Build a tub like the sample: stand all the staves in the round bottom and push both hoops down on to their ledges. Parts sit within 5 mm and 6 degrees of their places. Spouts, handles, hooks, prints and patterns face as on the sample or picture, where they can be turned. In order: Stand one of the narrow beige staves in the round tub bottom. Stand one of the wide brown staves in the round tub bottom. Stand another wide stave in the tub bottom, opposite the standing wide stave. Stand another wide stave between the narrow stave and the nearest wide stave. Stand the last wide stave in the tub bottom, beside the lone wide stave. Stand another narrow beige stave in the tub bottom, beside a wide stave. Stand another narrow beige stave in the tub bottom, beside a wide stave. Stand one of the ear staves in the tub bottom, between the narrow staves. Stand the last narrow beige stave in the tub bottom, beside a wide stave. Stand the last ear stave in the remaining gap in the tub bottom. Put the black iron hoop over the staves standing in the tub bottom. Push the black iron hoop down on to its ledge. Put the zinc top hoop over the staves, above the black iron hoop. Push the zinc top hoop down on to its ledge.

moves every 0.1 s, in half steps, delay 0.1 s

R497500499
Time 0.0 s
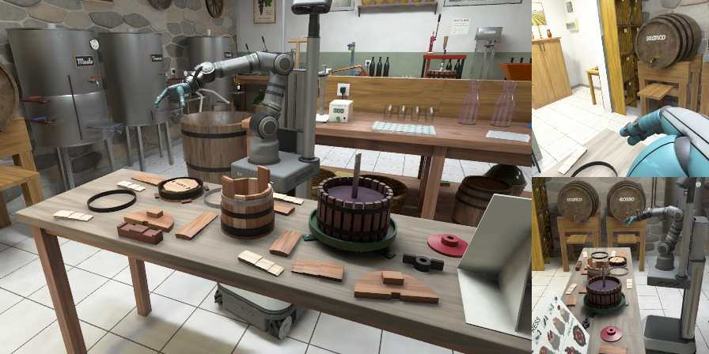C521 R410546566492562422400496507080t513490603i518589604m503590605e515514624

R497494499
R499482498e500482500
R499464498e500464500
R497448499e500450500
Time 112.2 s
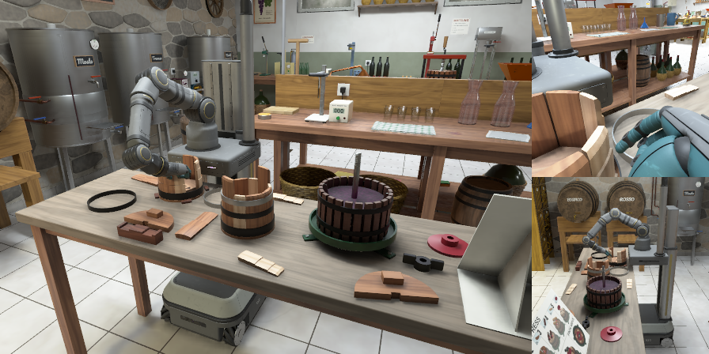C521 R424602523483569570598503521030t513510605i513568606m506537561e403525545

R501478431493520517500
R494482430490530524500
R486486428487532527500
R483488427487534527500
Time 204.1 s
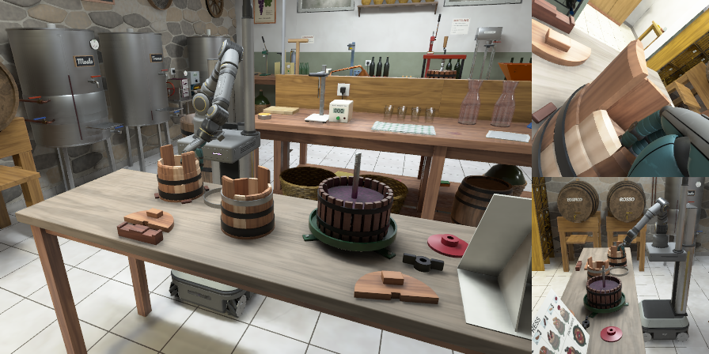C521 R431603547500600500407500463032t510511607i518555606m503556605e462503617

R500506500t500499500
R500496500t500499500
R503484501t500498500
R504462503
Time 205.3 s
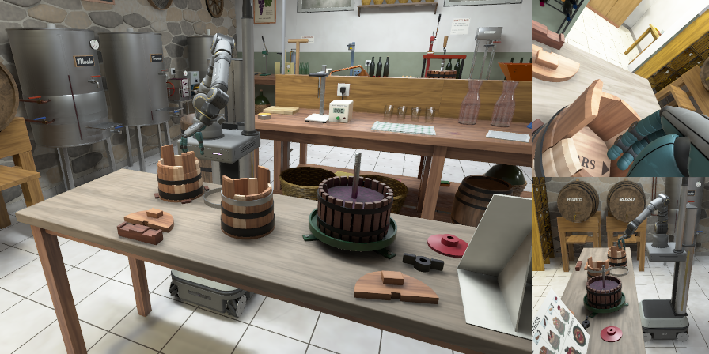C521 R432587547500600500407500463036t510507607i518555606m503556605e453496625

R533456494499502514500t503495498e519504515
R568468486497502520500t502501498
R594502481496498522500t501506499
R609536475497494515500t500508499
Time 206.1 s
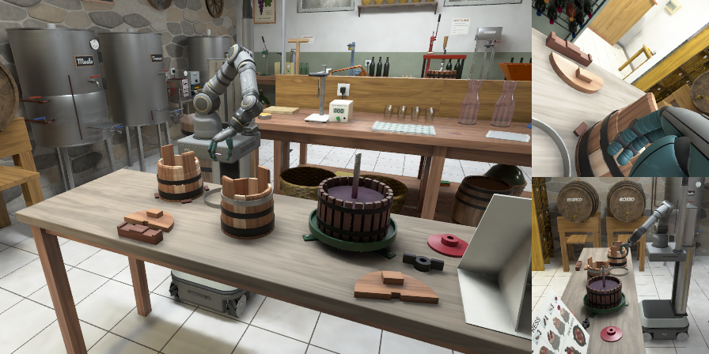C521 R460592541489599498410490458032t513514605i520559606m505560605e471507622

R513562461503488480500t500504500i500499500m500499500
R496538475501492486500i500502500m500502500
R493516488
Rm500501500
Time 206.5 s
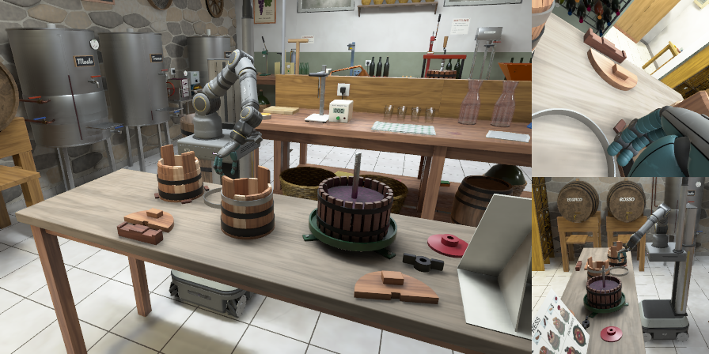C521 R463602535500600500413500452028t513518605i520559605m505559605e472512615

hold
hold
R481510485
R463524470
R444536451
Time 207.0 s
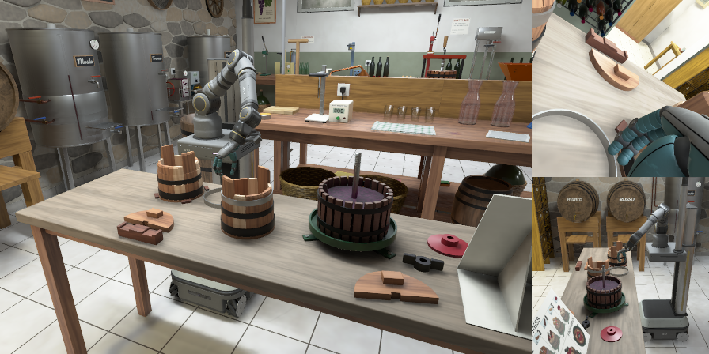C521 R463603534500600500413500451028t513519605i520559605m505559605e472512614

R435542442
R430546442
R438548449
R457550466
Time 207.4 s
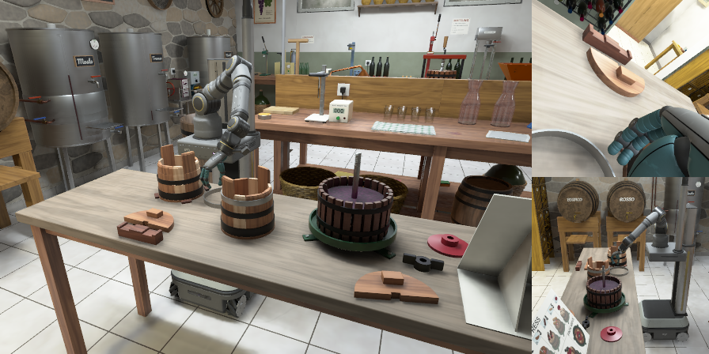C521 R452611524500600500413500451028t513519605i520559605m505559605e471519604

R476550481
R490544494
R496532497
R497516499
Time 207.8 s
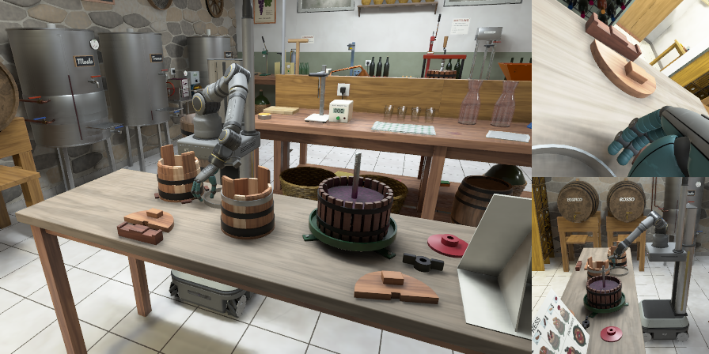C521 R446620519500600500413500451028t513519605i520559605m505559605e470525597

hold
R498500501
hold
hold
Rt500506500i500496500m500496500
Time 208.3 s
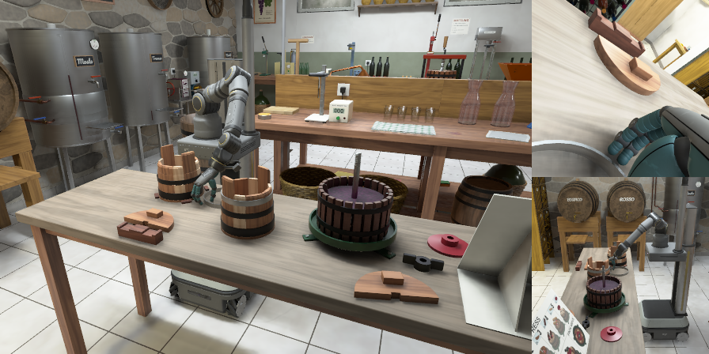C521 R446622519500600500413500451028t513519605i520559605m505559605e470527596

hold
Ri500496500m500496500
Rt500505500i500496500m500496500
Rt500505500i500496500m500496500
Ri500496500m500496500
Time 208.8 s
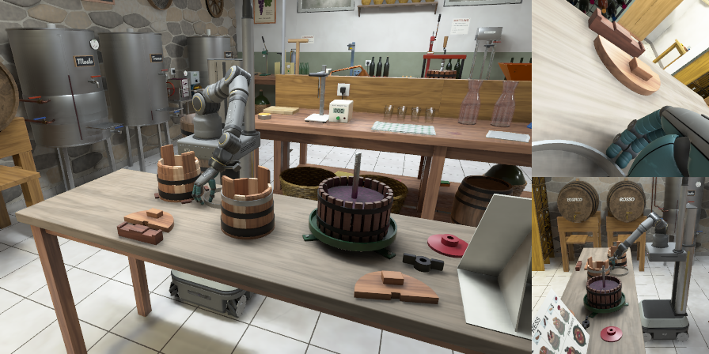C521 R446622519500600500413500451018t513524605i520555605m505555605e470527596

Rt500505500i500495500m500496500
Rt500505500i500495500m500496500
Rt500505500i500495500m500495500
Rt500505500i500495500m500495500
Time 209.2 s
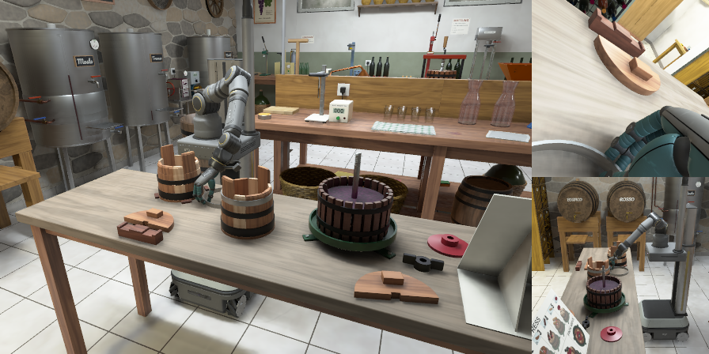C521 R446622519500600500413500451006t513530605i520549605m505550605e470527596

Rt500505500i500495500m500495500
Ri500495500m500495500
Rt500507498i499497499m500498499
Rt502519491i498492496m499493495
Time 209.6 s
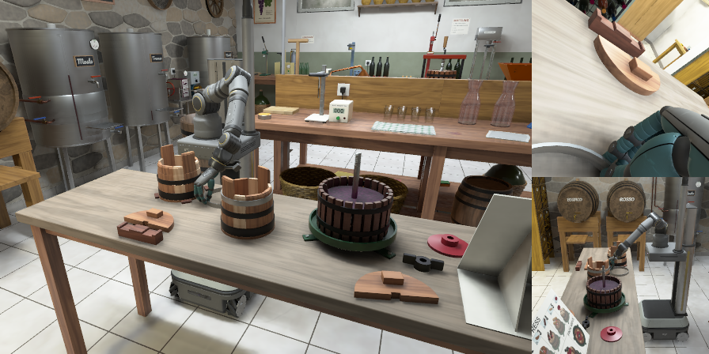C521 R446622519500600500413500451000t513534605i521545606m505546606e470527596

Rt504529484i496488493m499488492
Rt504530482i496485492m499486491
hold
Ri498483492
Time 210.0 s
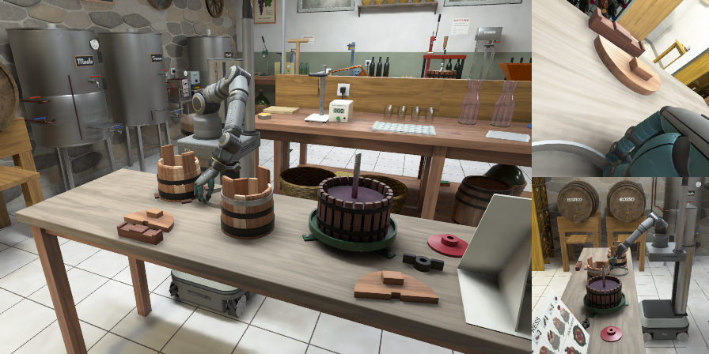C521 R446622519500600500413500451000t512537604i518545605m502545604e470527596

Rm501487493
Rt505528484
R498484501502500495500
R497458499509500486500
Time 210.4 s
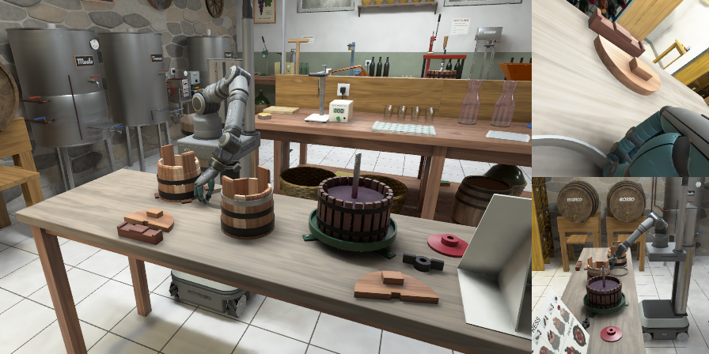C521 R446622519500600500413500451000t513537604i518545605m505545605e470527596

R495434498514500476500
R494418497517500468500
R498402492514500472500
R507388483
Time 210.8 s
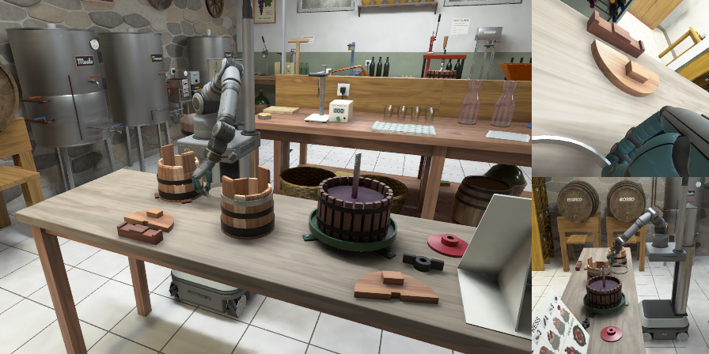C521 R446612519513599507414514452000t513536604i518545605m506545605e461518596

R508380477503498494500t503530483i498485493
R502380474
R480382479
R455390492500498500500i495487494
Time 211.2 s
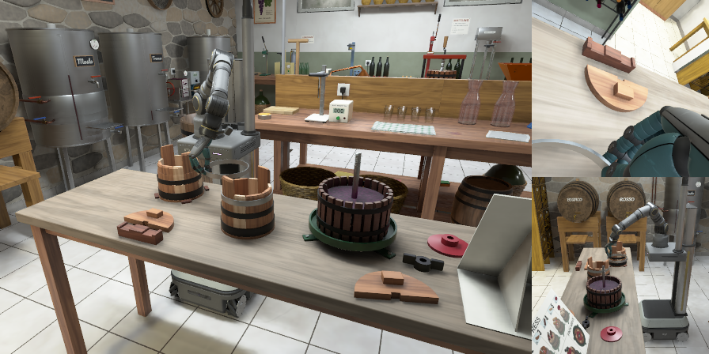C521 R447591516519598511415522452000t513535604i522543605m506545605e454510599

R428406509i495490495m498485491
R410424526502496499500
R397444540
R391460547
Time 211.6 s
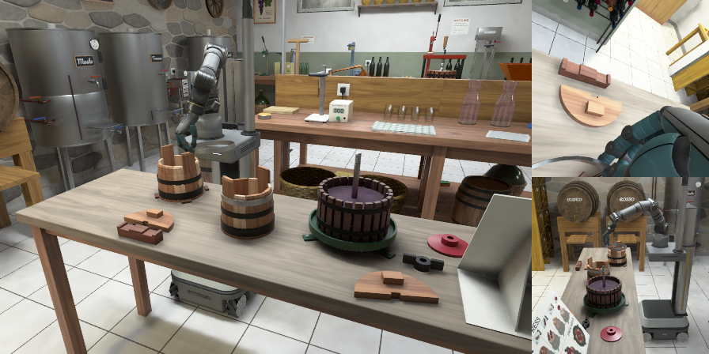C521 R436573516519598511416522451000t512535604i523541604m505545605e447504603

R390474553t505531482
R389486555500498500500
R399498552
R414508547
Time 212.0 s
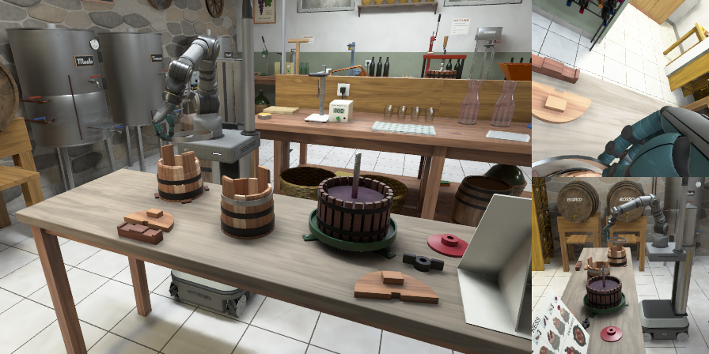C521 R418567524519597511416522450000t512535604i523541604m505545605e439497611

R438518533
R463524520t506531482i493489494
R482522510
hold
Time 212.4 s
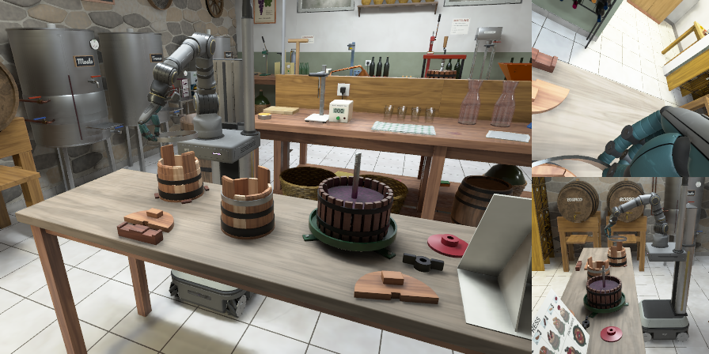C521 R403570532519598511417522449000t512535604i523541604m505545605e435495615

hold
hold
Rt507531482
hold
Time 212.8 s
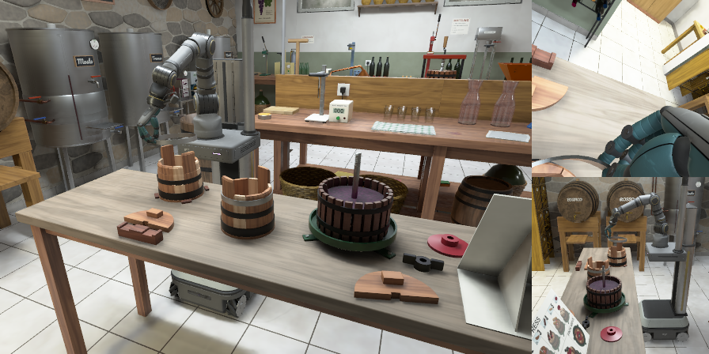C521 R402572533519598511417522449000t512535604i523541604m505545605e435495615

hold
hold
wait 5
R499514494500500491500
R501526488500500484500
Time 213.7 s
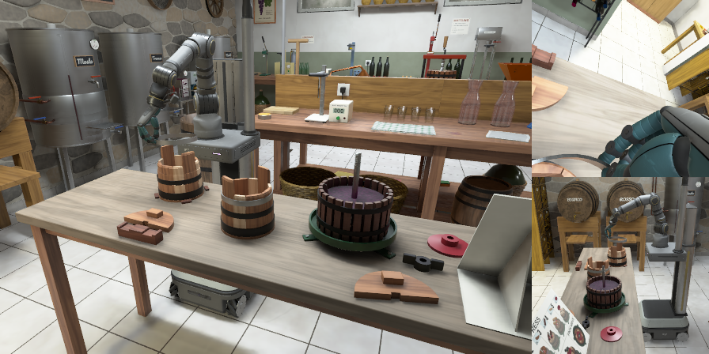C521 R403572533519598511417522449000t513535604i523542604m505545605e435495615

R501532488
R501526493
R501520497
R504516498499500498500
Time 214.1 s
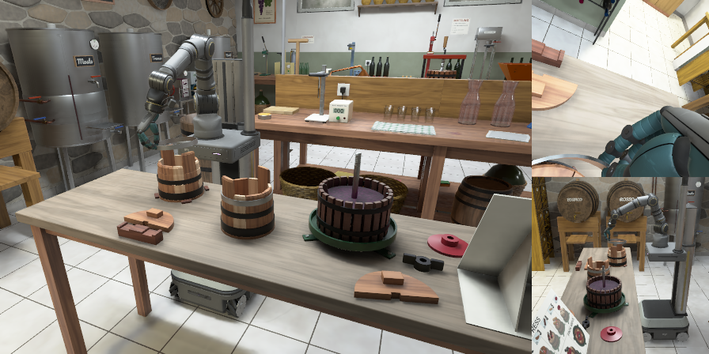C521 R403577531525596512418528449000t513535604i523542604m505545605e434497611

R504514495500500500500
R504512495504500503500
R504510495507500505500
R503510496509500509500
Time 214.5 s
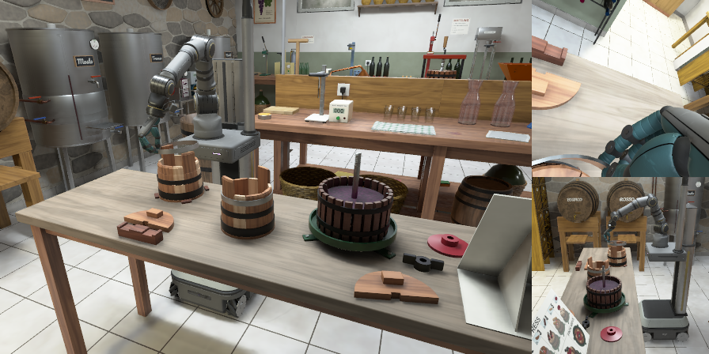C521 R404580530525596511418527449000t513535604i523542604m505545605e435498609

R499516498509500509500
R498522501509500509500
R496530502508500507500
R496534502
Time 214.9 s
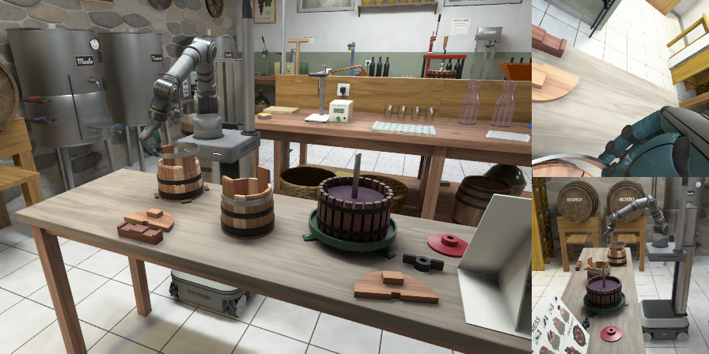C521 R404583530519597517417525451000t513535604i523542604m504545605e437500606

R498534501
R498528501
R498520501
R498512501
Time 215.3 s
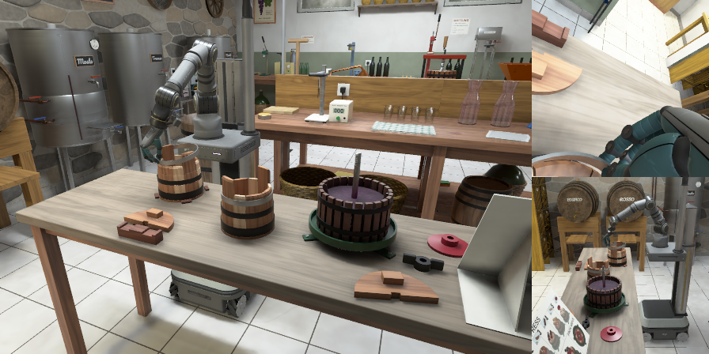C521 R404589530517597519416525451000t513535604i523542604m504545605e438502603

hold
hold
hold
Rt502500499i501507501m500508500
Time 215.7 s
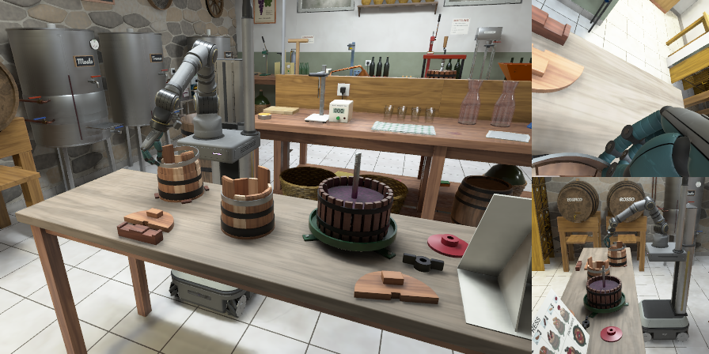C521 R404591530517597519416525451000t513535604i523542604m504545604e438502602

Rt503490500i500508501
Rt504492499i500508501m500508499
Rt504490498i499508500m500508499
Rt499491500i498508500m499505501
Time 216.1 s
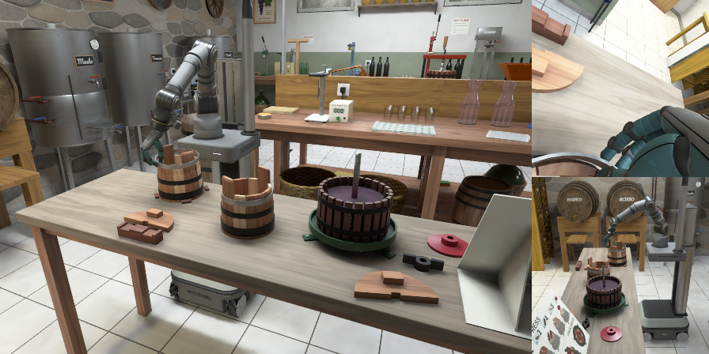C521 R404591530517597519416525451007t515530604i523549605m504552604e438502602

Rt497495501i497505500m499503501
Rt496498501i496502500m499500501
Rt497500501
Ri498500500
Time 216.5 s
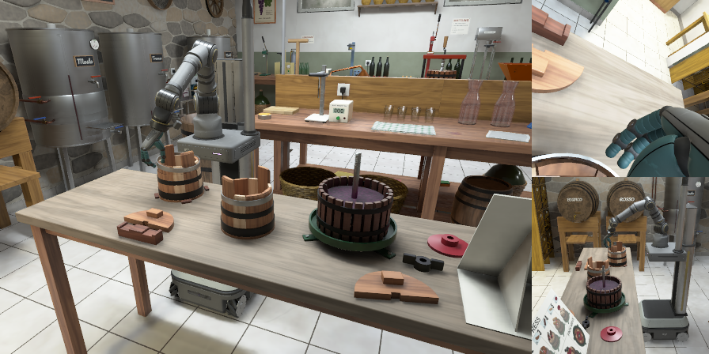C521 R404591530517597519416525451020t514523604i520555605m504556605e438502602

hold
hold
R499476503497502504500m500500501
R500456509493506508500
R504456520485512515500
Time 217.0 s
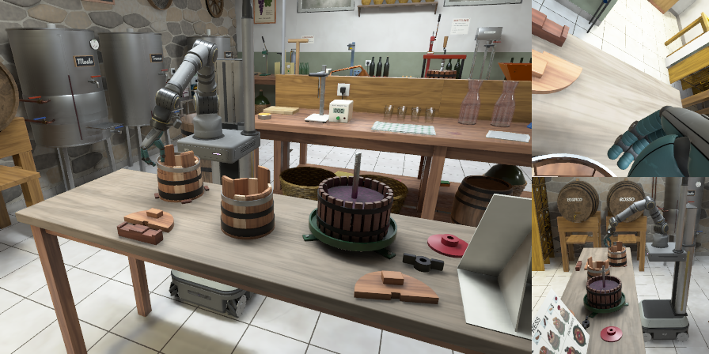C521 R404588530516597518416523452020t513523605i518555605m503556605e439502603

R505476531479518520500e533480548
R507498535477520524500
R505512531478520523500
R504530520486512517500
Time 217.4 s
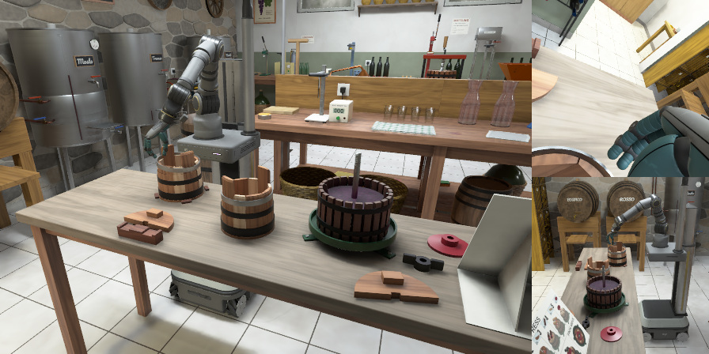C521 R405585535505600504409506459020t513523605i518555605m503556606e444498611

R501542511495506507500
R502536504
R504524503m500501500
R503520501m500504502
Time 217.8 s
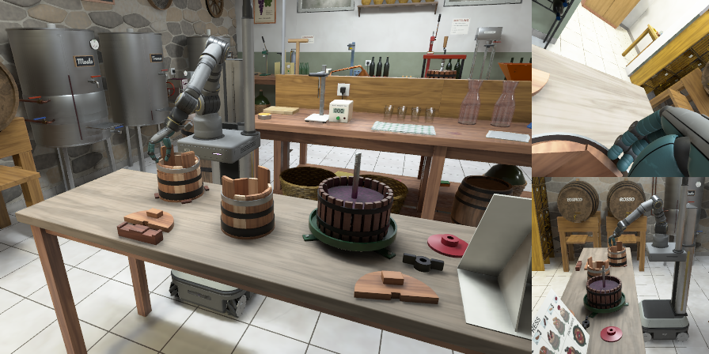C521 R405590537499600500407499463019t513523605i518555605m504553604e449500611

R501518502m500507504
R500520500i499501501m500509504
R500522500i499502501m500511505
R499522498i499501501m499514505
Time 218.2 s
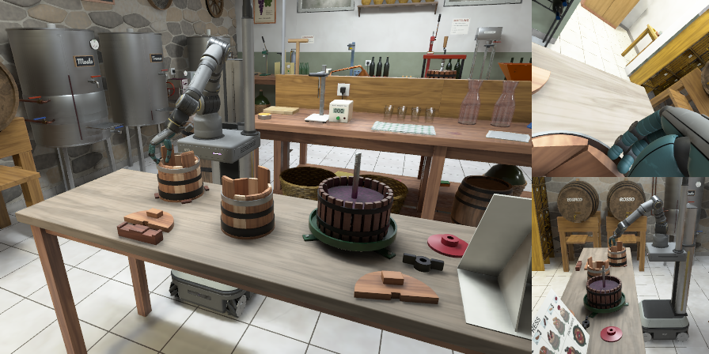C521 R406592537499600500407499463017t513523605i518555605m504550601e450500611

Ri500501500m499515505
R494512497i501501500m499515505
R491500496i501501499m499514505
R489474497i502500499m499511505
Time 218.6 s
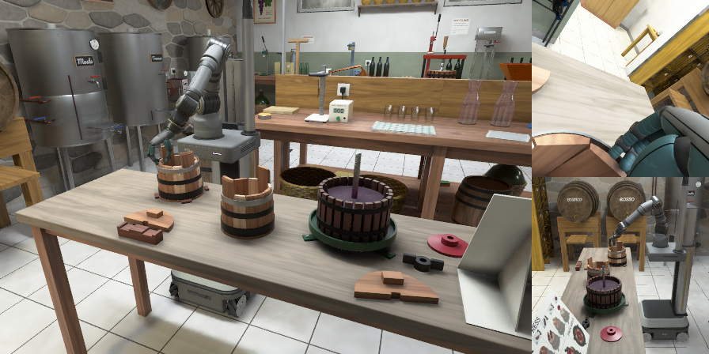C521 R405592537499600500407499463018t513523605i517556606m504552600e450501610

R491450496i501499499m500507504
R495454498m500499503
Ri499499501m501495502
R497494499i499500501m500495501
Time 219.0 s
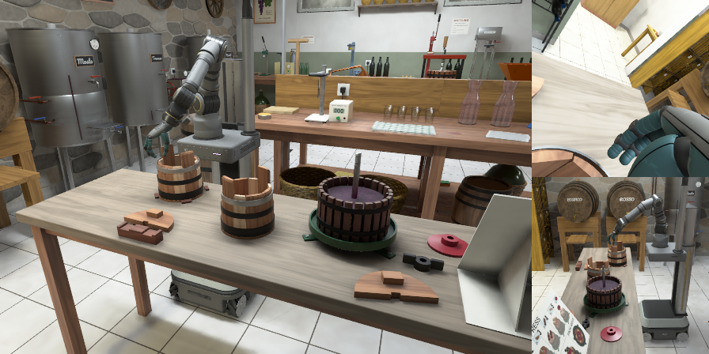C521 R404585537500600500407500463023t513523605i519556605m503561606e447498613

Rm500495499
hold
R501498502
R518488508
R541478517
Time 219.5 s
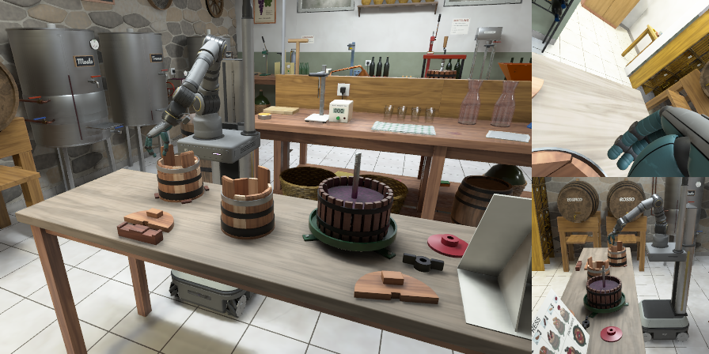C521 R404585537500600500407500463020t513523605i518556606m503556606e447498614

R572480527
R590488536
R598496538
R593500538
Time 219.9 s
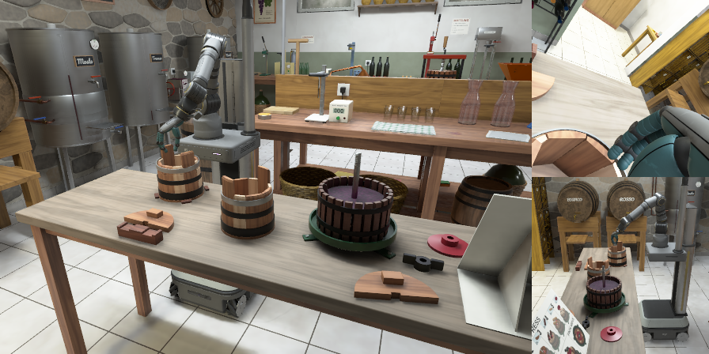C521 R416581541500600500407500463020t513523605i518556606m503556606e446495621

R576508532
R558514523
R532528512
R512538505
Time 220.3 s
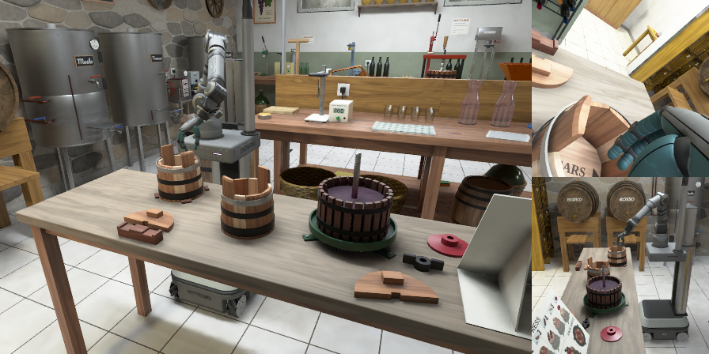C521 R431582547500600500407499463020t513523605i518556606m503556606e446494626

R500542500
R497538499
R495526498
R492518498
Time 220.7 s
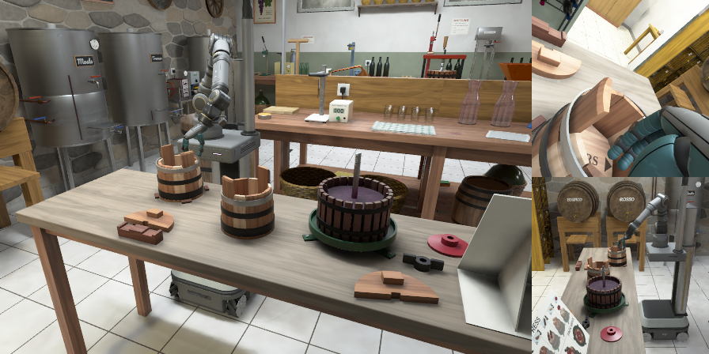C521 R433590548500600500407500463020t513523605i518556606m503556606e451496623

R492512498
R493514499t501501500
R495518498t502503500
R495520498t502506499
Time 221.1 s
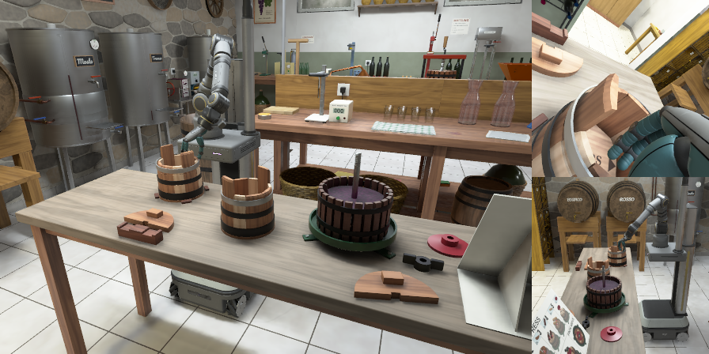C521 R432592548500600500407500463022t512521605i518556606m503556606e453497622

Rt502510498
R496502502t502513497
R501492502t501515496
R502482504t500516496
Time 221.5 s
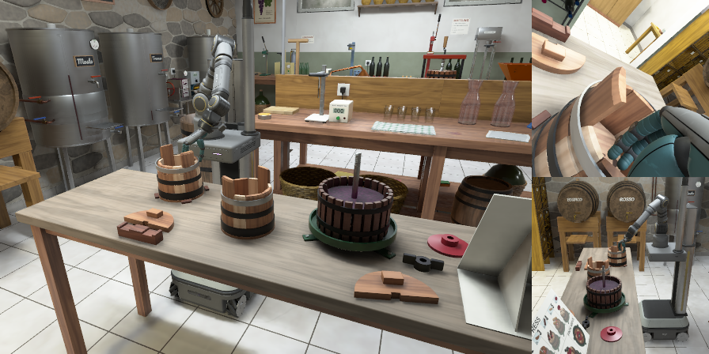C521 R433594548500600500407500463022t513521605i518556606m503556606e454498621

R503458501t499515496
R501440502t498511497
R498450501t498505499
Rt499492503
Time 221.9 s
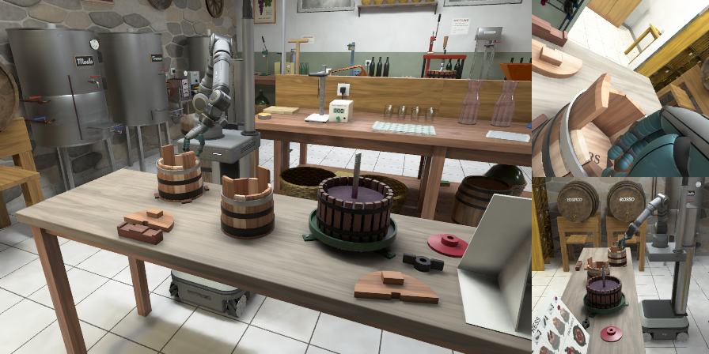C521 R434588548500600500407500463008t513535602i518556606m503556606e450495624

Rt500489503
Rt501490502
Rt501494501
R498498501500498500500
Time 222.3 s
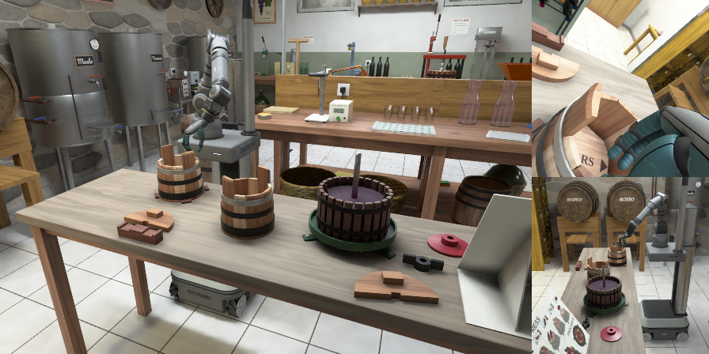C521 R434585548500600500407500463016t512527604i518556606m503556606e448494625

R495498507500486500500
R493502513500474500500t500499500
R491516516499468498500
R492528515500468500500
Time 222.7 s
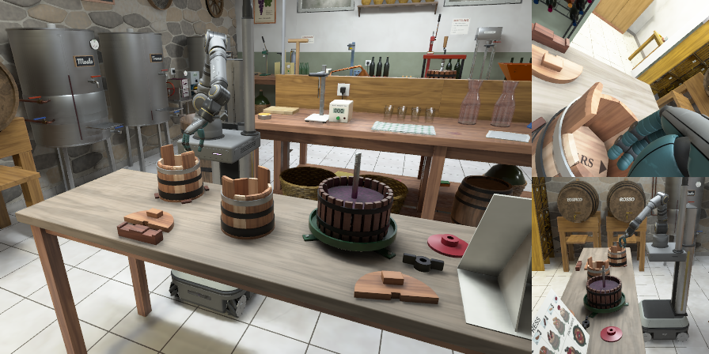C521 R433585549500600500410500456019t513524605i518556606m503556606e445493627

R494532510500480500500
R496528505
R496520500
R494514497
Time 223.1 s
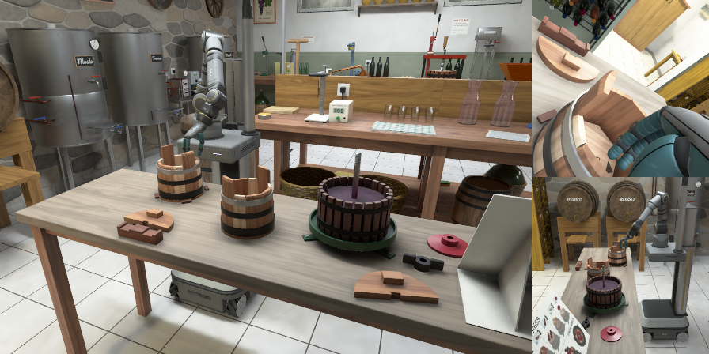C521 R432590552500600500417500444019t513523605i518556606m503556606e443492628

R494512497
R495512498
R497512499
R497512499
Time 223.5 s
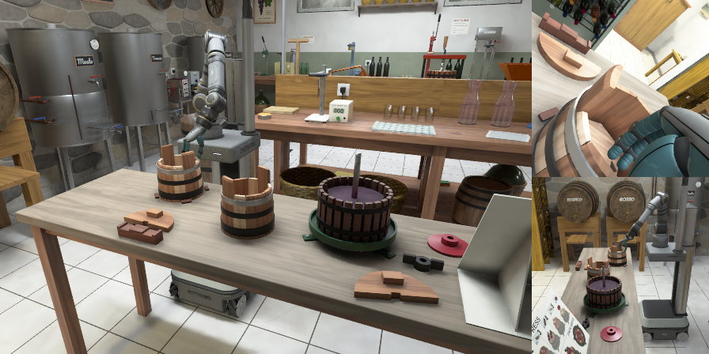C521 R432592551500600500417500444021t512522605i518556606m503556606e445493626

R497506499500498500500t501503500
R498502501t501505499
R502492504t501506499
R505482504t501507499
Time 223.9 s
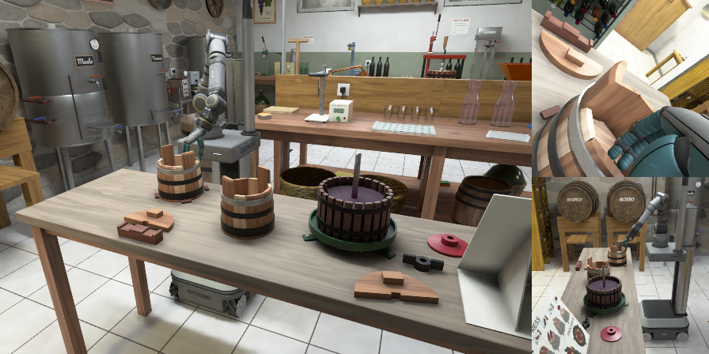C521 R432594551500600500418500443021t513522605i518556606m503556606e447494626

R505458504t500506499
R504442503
R501452502t499498500
Rt499496501
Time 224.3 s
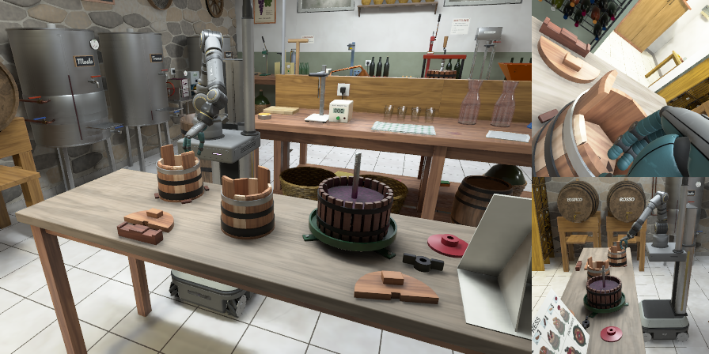C521 R433589552500600500418500443015t514528604i518556606m503556606e439492629

Rt499495501
hold
Rt500498500
hold
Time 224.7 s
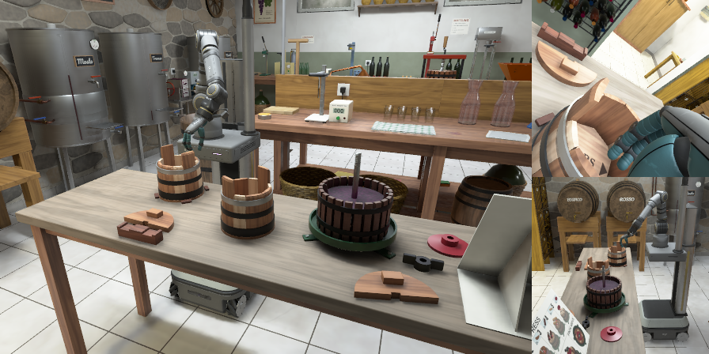C521 R433585552500600500418500443019t512524605i518556606m503556606e436491630

R494504497
R490508494
R490518494
R491524496
R495526498
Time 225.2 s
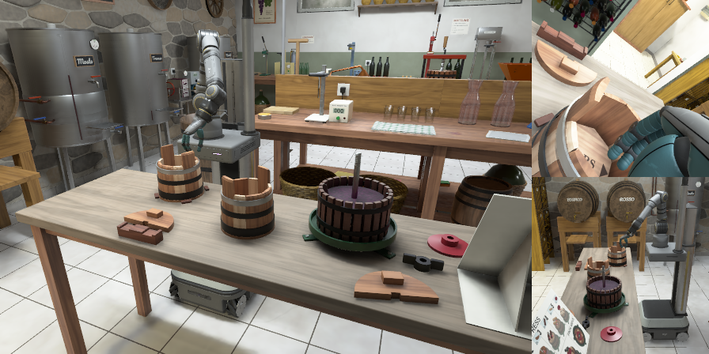C521 R432586552500600500418500443020t513523605i518556606m503556606e439491630

R496524497e535508488
R495520498
R494514497
R494512497
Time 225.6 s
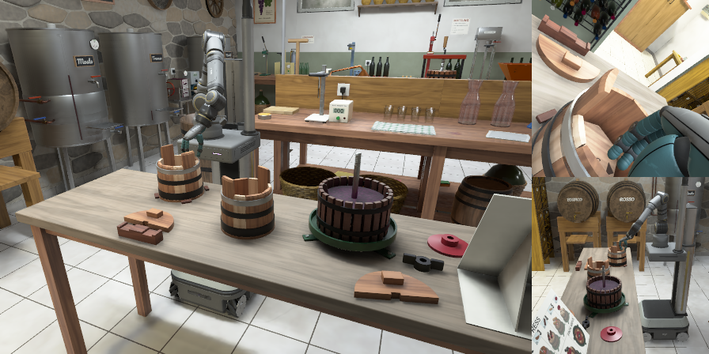C521 R432591551500600500418500443020t513523605i518556606m503556606e444493627

R496512497
R497514499t500501500
R497516499t501502500
hold
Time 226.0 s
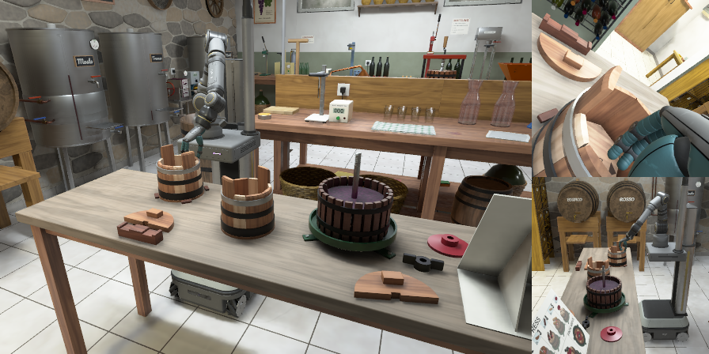C521 R431592551500600500418500443020t512523604i518556606m503556606e446493626

R498510501500502500500t502502501
R502502504t502503501
R503490505
R505466504
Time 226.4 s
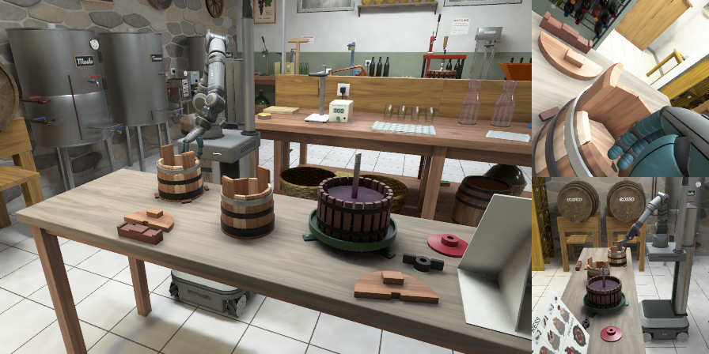C521 R432593551501600500417501444019t513524605i518556606m503556606e446493626

R504444503t501498500
R501452502t499498500
R498476501
hold
